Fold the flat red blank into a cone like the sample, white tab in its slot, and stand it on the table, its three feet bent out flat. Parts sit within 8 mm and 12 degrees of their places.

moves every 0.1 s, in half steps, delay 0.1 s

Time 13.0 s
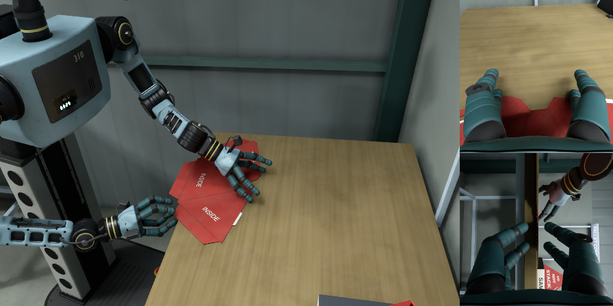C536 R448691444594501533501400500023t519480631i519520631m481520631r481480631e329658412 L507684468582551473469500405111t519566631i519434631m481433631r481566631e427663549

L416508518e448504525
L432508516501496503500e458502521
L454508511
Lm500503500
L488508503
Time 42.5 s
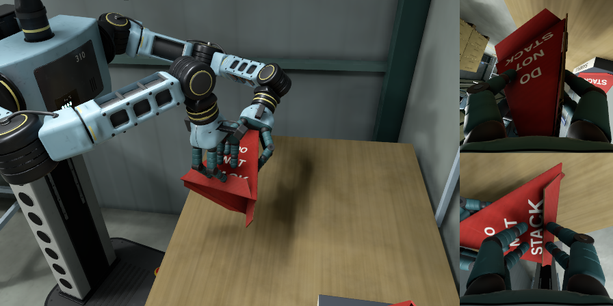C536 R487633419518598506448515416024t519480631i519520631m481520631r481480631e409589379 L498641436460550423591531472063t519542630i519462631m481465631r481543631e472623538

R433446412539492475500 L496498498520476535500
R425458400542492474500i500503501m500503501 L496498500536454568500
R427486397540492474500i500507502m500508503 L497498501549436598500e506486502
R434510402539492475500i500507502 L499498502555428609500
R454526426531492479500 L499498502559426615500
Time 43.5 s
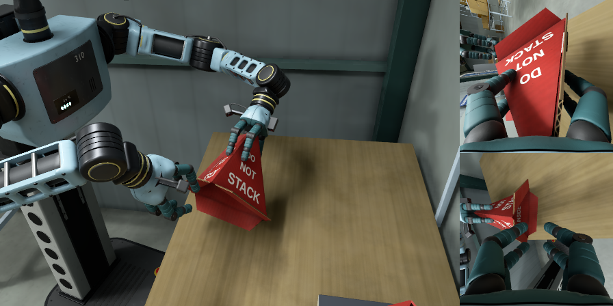C536 R470630393540580545465559427023t519480631i519519631m481520631r481480631e373600359 L497641435460550423505585553063t519542630i519462631m481465631r481542631e474619539

R497524492510498491500 L497498501559424617500e506478502
R499524493510498491500 L498498504559424615500
R501522498511498494500 L498498504560424618500
R502522501511498494500 L498498504560424618500
R502520505511496494500 L499500502560424618500e505478498
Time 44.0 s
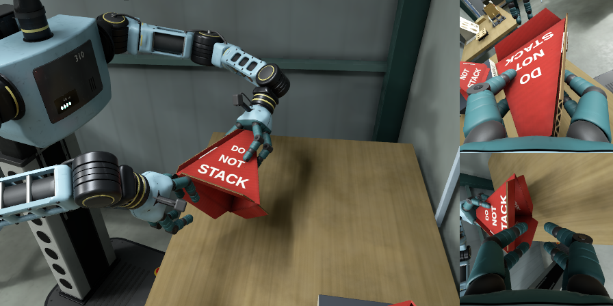C536 R470635391544574551469566432023t519480631i519519631m481520631r481480631e369603359 L498641435460550423423528558063t519542630i519462631m481465631r481542631e475615541

R503520503510496491500 L499498502559424615500
R502522505510498491500 L499498502559424615500
R506522507513498490500 L498498504559424617500e504474500
R513526516521496487500 L498498504559424617500
R520526528527492483500 L498498504556428611500
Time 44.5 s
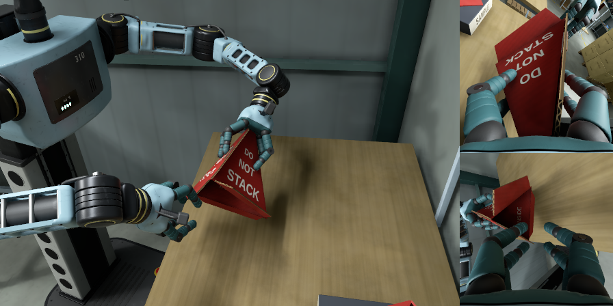C536 R471640392547566559475574437023t519480631i519519631m481520631r481480631e368607359 L498641435460550423423437499063t519542630i519462631m481465631r481542631e476609541

R529514545525492482500 L499498502541448581500
R531500555517494486500 L499500502524470545500
R523492547510498491500
hold
L497498503
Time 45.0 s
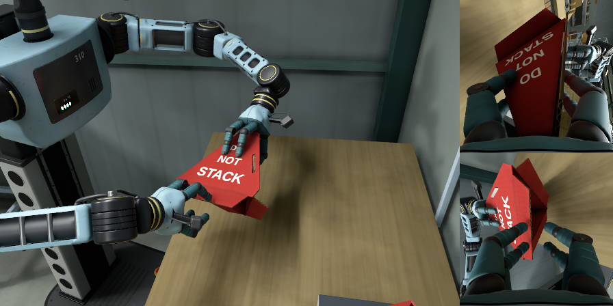C536 R476642399549554569484583446023t519480631i519519631m481520631r481480631e372611360 L498641435460550423461415465063t519542630i519462631m481465631r481542631e476607541

L497498501500500500500
L497498501
hold
R501498507
R516498529497500501500
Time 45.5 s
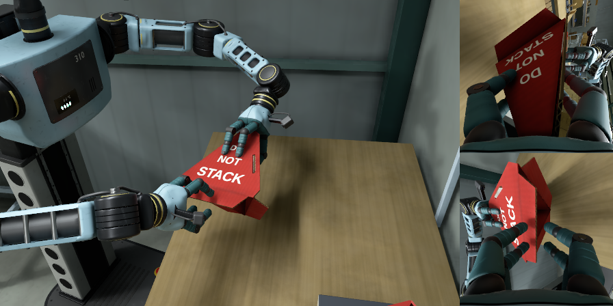C536 R477641401550553569484584447023t519480631i519519631m481520631r481480631e372611361 L498641435460550423461415464063t519542630i519462631m481465631r481542631e476607541

R531496550493502506500e543490507
R529494549482504512500
R519492537471506518500
R507488518463506521500
R501486507457508523500
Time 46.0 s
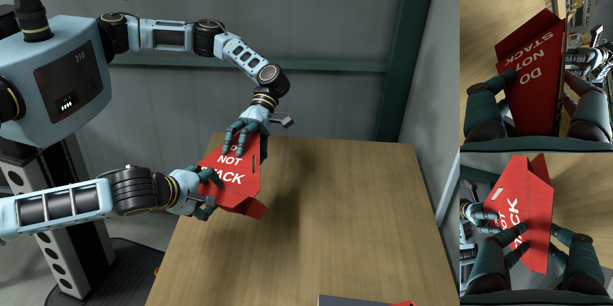C536 R481641408547563562478577440023t519480631i519520631m481520631r481480631e378609361 L498641435460550423461415464063t519542630i519462631m481465631r481542631e476607541

R498486506457508525500
R498486504457508525500
R499488506456508527500i500499500
R499488506454508526500t500501500m500498499
R499488506454508526500m500497499
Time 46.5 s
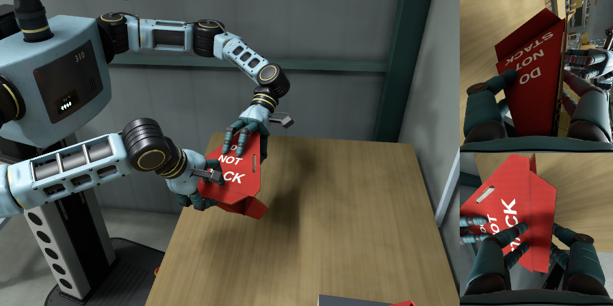C536 R481639408537584539464552423027t519479631i519523632m481523632r481480631e386600363 L498641436460550423462415465063t519541630i519462631m481465631r481542631e476607541

R499486506454508526500i500496499m500496499
R502482512454508526500m500495499
R504476517456508527500i500495498m500494498
R506470522464508522500i500494498 Li501541487m501538487r501462490
R507464529474506515500t500501500m500493498
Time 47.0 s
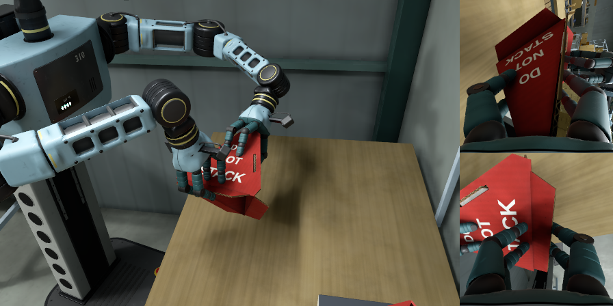C536 R481635409522597508453518414025t518481631i519523632m481523632r481480631e400590372 L498641436460549423462414465063t519541630i519462631m481465631r481542631e476607541

R512466538485502509500i500493498
R516472544m500493498
R520484545t500499500i500493498m500492498
R521496546i500492498 Li501540488m501538487r501463490
R521504542m500490497
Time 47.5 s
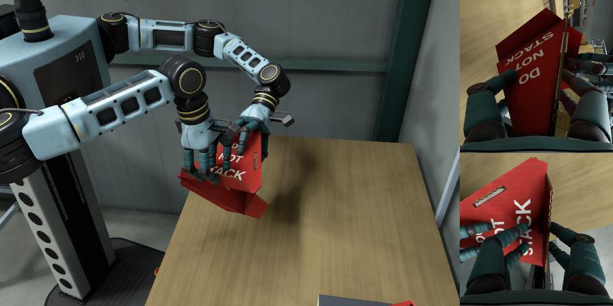C536 R484631415518598501451510414027t518480631i519523632m481523632r481480631e407586377 L498641436460548422462414466062t519541630i519462631m481465631r481542631e476608542

R517508536i500490497
Ri500489497m500489497
R503502512i500488497m500488497
R491492496506498496500
R477478477511498494500i500487496m500487496
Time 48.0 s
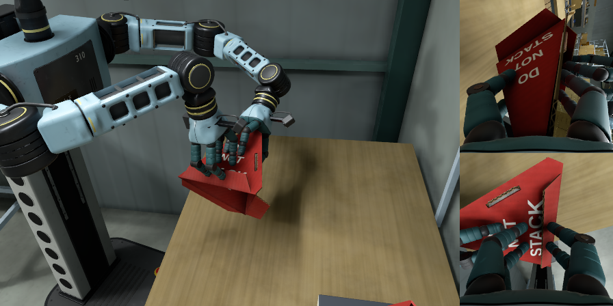C536 R487632419518598501450509414028t518480631i519524632m481524632r481480631e410586381 L498641437460549423462415465062t519540630i519461631m481464631r481541630e476607542

R462458453521496487500i500487496m500487496e436498442
R447444431531494483500
R435444413540492478500m500495499
R432454405541492476500i500503501m500503501
R447472427531494483500i500508503m500508503
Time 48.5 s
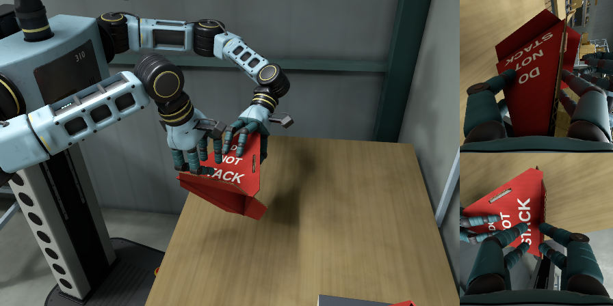C536 R478623406529594520456532416015t518480631i519512628m481511628r481480631e392588367 L498641435460550423461415465062t519540630i519461631m481464631r481541630e476607541

R469484456i500508503m500508503
R487494484508498497500i500506502m500506502
hold
hold
hold
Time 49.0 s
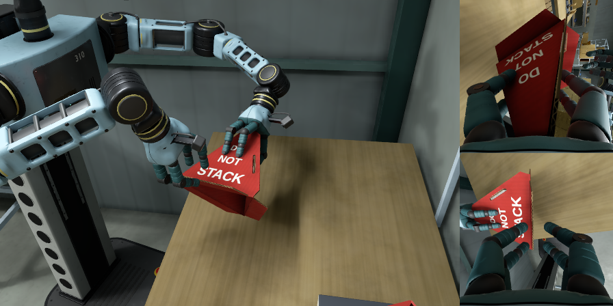C536 R474621401532590528459540418023t518480631i519520631m481519631r481480631e385590363 L498641435460550423461415465062t519540630i519461631m481464631r481541630e476607541

hold
hold
R495498502 L499498517508500497500
R493498501 L500498535516500494500
R484494497 L502498555525500487500
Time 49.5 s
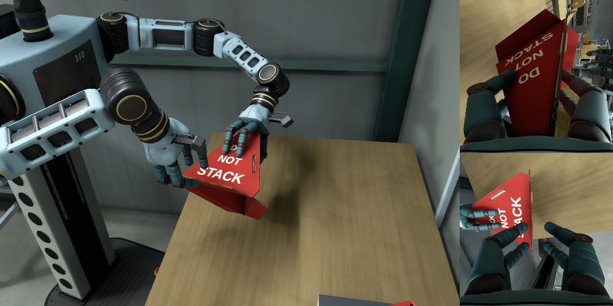C536 R474621401532590528459540418024t518480631i519520631m481520631r481480631e385590363 L498641436461552424461416463062t519540630i519461631m481464631r481541630e476607541

R474490495 L502498571531500483500
R462486492e489500495 L501500579537500481500e497448538
R451482488e464498489 L501502583541500481500e494446534
R442480484 L503504584544500480500e492444529
R436480481 L503506584544500480500
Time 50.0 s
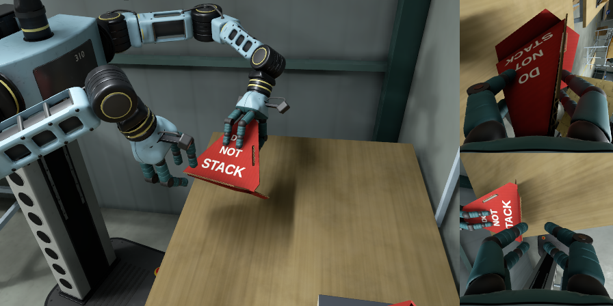C536 R468619399533590528459540418024t518480631i519520631m481520631r481480631e381591362 L499642451468572438452431445062t519540630i519461631m481464631r481541630e475598549

R436478481e448500489 L499508582544500480500
R438478482e447496490 L499510582544502480500
R444478484 L498514580544502480500
R449482487 L499518578544500480500
R463488490 L498520575544500478500
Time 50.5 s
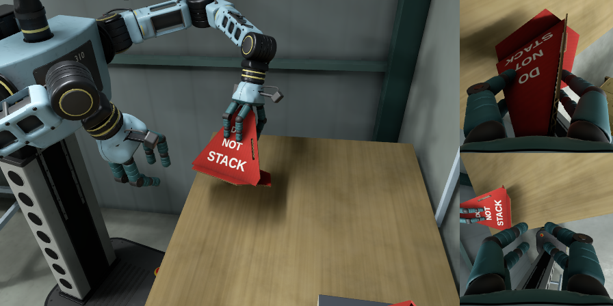C536 R456615396533590528459541418024t518480631i519520631m481520631r481480631e369590359 L499645467480590462444457429062t519540630i519461631m481464631r481541630e473589555

R475492493 L498522575544500478500
L496526575544500480500
L496530570544500480500
L495544563538500482500
R497498501 L497558553532500486500
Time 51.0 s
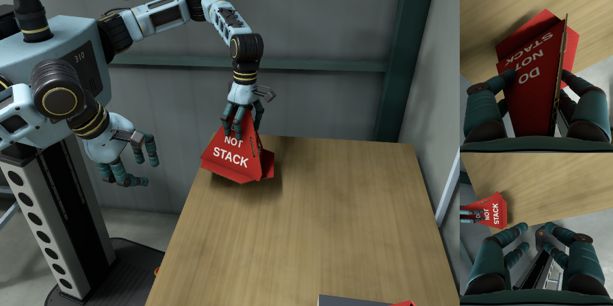C536 R452613394533590528459540418024t518480631i519520631m481520631r481480631e365591359 L499650482494599490440488421062t519540630i519461631m481464631r481541630e472585557

L498566536522500490500
L498564521
L499556508
L498542504
L497526503
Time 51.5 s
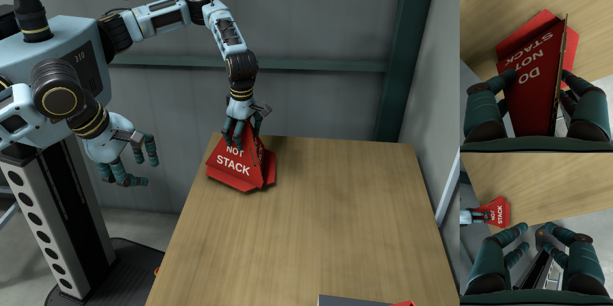C536 R452613394532590528459540418024t518480631i519520631m481520631r481480631e365591359 L499663488499600502440501420062t519540630i519461631m481464631r481541630e472587556

L497512501
hold
hold
hold
hold
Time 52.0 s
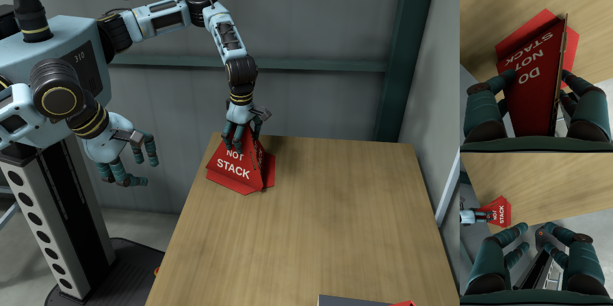C536 R452613394532590528459540418024t518480631i519520631m481520631r481480631e365591359 L499665488500600502440502420062t519540630i519461631m481464631r481541630e473588556

L499502502t500478498i501537490m501536489r501467493
Lt500490500i500518498m500517498r500485499
L499504502t500501500i500499500m500499500r500501500
L499500502t500502500i500497500m500497500r500502500
L497488501t500504500i500496500m500496500r500504500
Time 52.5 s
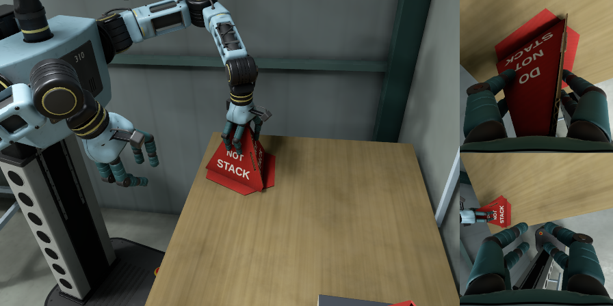C536 R452613394532590528459540418024t518480631i519520631m481520631r481480631e365591359 L499665488500600502440501420066t519542631i519460631m481463631r481543630e473589556

L497470501t500512500i500487500m500484500r500511500
L497444501i500485499m500481499r500511500e496474500
L497420503t500507500i500487499m500484499r500507500
L491394507t500501500i500496499m500495499
L480382515i500501500m500501500
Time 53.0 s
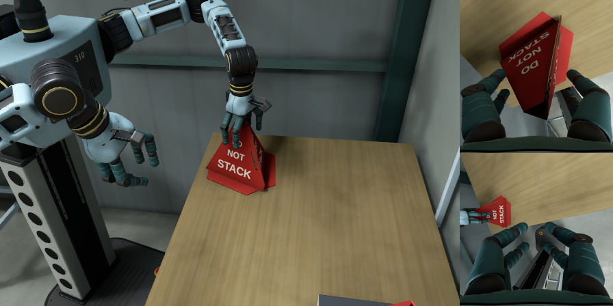C536 R452613394532590528459540418024t518480631i519520631m481520631r481480631e365591359 L499656488500600502440501420092t519554631i519445631m481445631r481553631e472586557

L459388530
L441406546502500501500
L431430553e466482559
L431448553e465486555
L442464545e471494546
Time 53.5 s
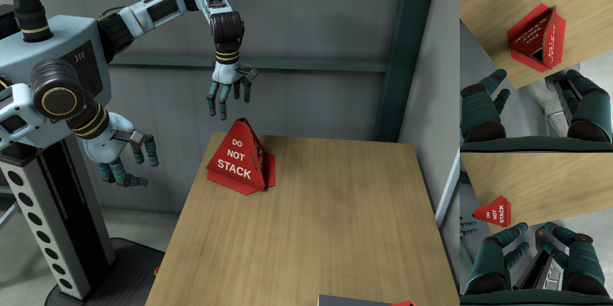C536 R452613394532590528459540418024t518480631i519520631m481520631r481480631e365591359 L490637495500600502440502420090t519553631i519447631m481446631r481553631e467580566

L452474536
L468484523
hold
hold
hold
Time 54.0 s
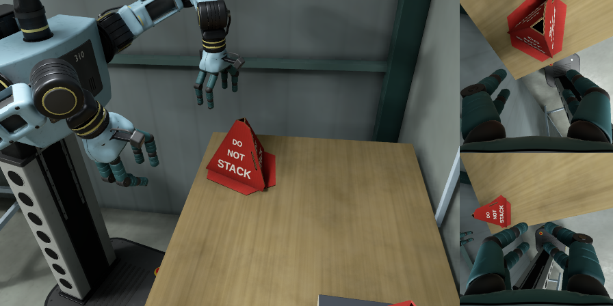C536 R452613394532590528459540418024t518480631i519520631m481520631r481480631e365590359 L483633500500600502440502420090t519553631i519447631m481446631r481553631e462579573

hold
hold
hold
hold
hold
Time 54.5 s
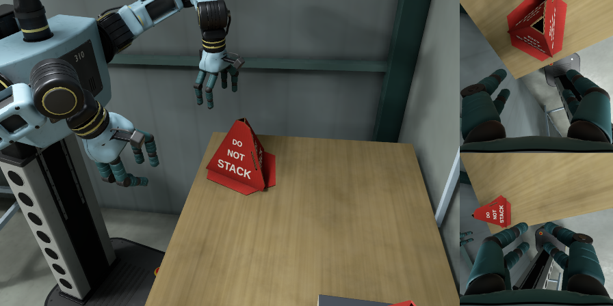C536 R452613394532590528459540418024t518480631i519520631m481520631r481480631e365590359 L483633501499600503440502420090t519553631i519447631m481446631r481553631e462579573

hold
hold
hold
hold
hold
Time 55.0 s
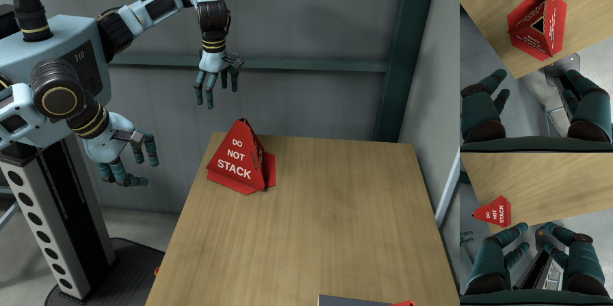C536 R452613394532590528459540418024t518480631i519520631m481520631r481480631e365590359 L483633501499600503440502420090t519553631i519447631m481446631r481553631e462579573

done
